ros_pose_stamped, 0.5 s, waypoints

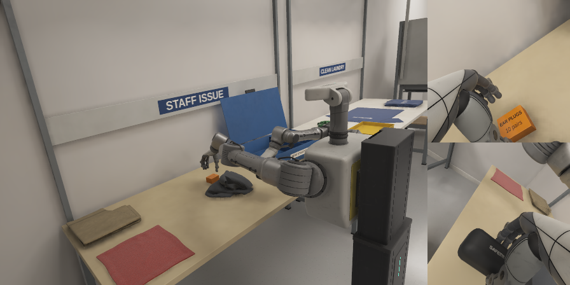R 474 -104 920, 0 0 -100, 22 98 0, 53, tips 13 16 134, 25 84 135, 7 85 136, -11 85 131. L 870 -40 890, 0 0 -100, -100 -8 0, 75, tips 11 -6 134, 25 -97 136, 6 -96 135, -11 -97 131. Base. Camera -392 976 1549, 73 -61 -29, -66 -74 -11
right_pose: {position: {x: 0.4742, y: -0.1040, z: 0.9197}, orientation: {x: 0.109, y: 0.994, z: 0.001, w: 0.000}}
right_gripper: {position: 0.0527}
right_thumb: {thumb_x: 0.0129, thumb_y: 0.0158, thumb_z: 0.1340}
right_index: {index_x: 0.0247, index_y: 0.0844, index_z: 0.1354}
right_middle: {middle_x: 0.0067, middle_y: 0.0850, middle_z: 0.1356}
right_ring: {ring_x: -0.0111, ring_y: 0.0854, ring_z: 0.1314}
left_pose: {position: {x: 0.8703, y: -0.0396, z: 0.8902}, orientation: {x: -0.736, y: 0.677, z: 0.003, w: 0.000}}
left_gripper: {position: 0.0746}
left_thumb: {thumb_x: 0.0113, thumb_y: -0.0058, thumb_z: 0.1336}
left_index: {index_x: 0.0249, index_y: -0.0968, index_z: 0.1357}
left_middle: {middle_x: 0.0063, middle_y: -0.0965, middle_z: 0.1354}
left_ring: {ring_x: -0.0111, ring_y: -0.0970, ring_z: 0.1312}
base: {forward: 0.0000, left: 0.0000, turn_left: 0.000}

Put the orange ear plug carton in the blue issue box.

right_pose: {position: {x: 0.4865, y: -0.1456, z: 0.9956}, orientation: {x: 0.324, y: 0.946, z: 0.001, w: 0.001}}
right_gripper: {position: 0.0377}
right_thumb: {thumb_x: 0.0139, thumb_y: 0.0379, thumb_z: 0.1300}
right_index: {index_x: 0.0238, index_y: 0.0718, index_z: 0.1335}
right_middle: {middle_x: 0.0066, middle_y: 0.0773, middle_z: 0.1342}
right_ring: {ring_x: -0.0111, ring_y: 0.0814, ring_z: 0.1304}
left_pose: {position: {x: 0.8717, y: -0.0407, z: 0.8411}, orientation: {x: -0.736, y: 0.677, z: 0.002, w: 0.001}}
left_gripper: {position: 0.0741}
left_thumb: {thumb_x: 0.0113, thumb_y: -0.0079, thumb_z: 0.1336}
left_index: {index_x: 0.0249, index_y: -0.0957, index_z: 0.1357}
left_middle: {middle_x: 0.0063, middle_y: -0.0962, middle_z: 0.1354}
left_ring: {ring_x: -0.0111, ring_y: -0.0958, ring_z: 0.1312}
base: {forward: 0.0001, left: 0.0002, turn_left: 0.000}
